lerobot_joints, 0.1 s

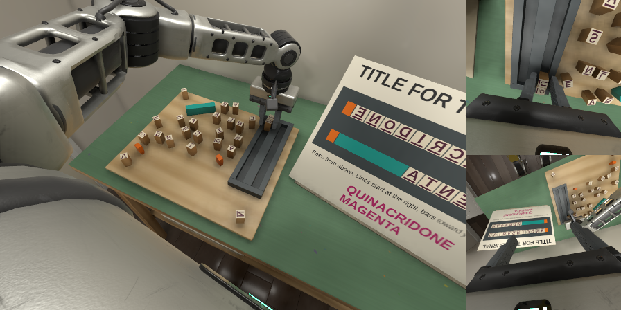R joints 142 0 -112 64 -35 98 -123, 402 28 463, 0 0 -100, 0 100 0, 110. L joints 82 29 -101 69 88 -73 47, 537 186 49, 0 0 -100, -10 100 0, 28. Torso joints 431. Base. Head 32 53. Camera 103 39 495, 51 31 -80, 52 -85 0
{"right_j1.pos": 141.8, "right_j2.pos": 0.0, "right_j3.pos": -111.7, "right_j4.pos": 63.7, "right_j5.pos": -35.4, "right_j6.pos": 98.2, "right_j7.pos": -122.7, "right_grip.pos": 100, "left_j1.pos": 81.5, "left_j2.pos": 29.4, "left_j3.pos": -100.9, "left_j4.pos": 69.3, "left_j5.pos": 88.2, "left_j6.pos": -73.3, "left_j7.pos": 46.5, "left_grip.pos": 25, "t1.pos": 431.0, "forward.pos": 0.0, "left.pos": 0.0, "turn_left.pos": 0.0, "pan.pos": 31.5, "tilt.pos": 53.4}

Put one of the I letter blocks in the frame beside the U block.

{"right_j1.pos": 141.9, "right_j2.pos": 0.0, "right_j3.pos": -111.7, "right_j4.pos": 63.7, "right_j5.pos": -35.4, "right_j6.pos": 98.2, "right_j7.pos": -122.7, "right_grip.pos": 100, "left_j1.pos": 82.8, "left_j2.pos": 30.1, "left_j3.pos": -100.3, "left_j4.pos": 70.5, "left_j5.pos": 88.6, "left_j6.pos": -74.7, "left_j7.pos": 46.8, "left_grip.pos": 25, "t1.pos": 431.0, "forward.pos": 0.0, "left.pos": 0.0, "turn_left.pos": 0.0, "pan.pos": 31.5, "tilt.pos": 53.3}
